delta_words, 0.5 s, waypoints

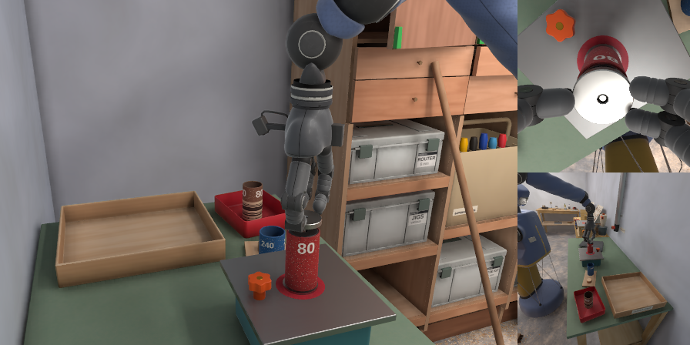R 78 306 652, 0 100 0, 34 0 94, 43, tips 0 -36 159, 15 30 160, -15 30 160. Camera 1338, 1 34 94, 100 -2 0

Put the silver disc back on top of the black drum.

R right 1 down 12 close 15t500506498i500497499m500496498
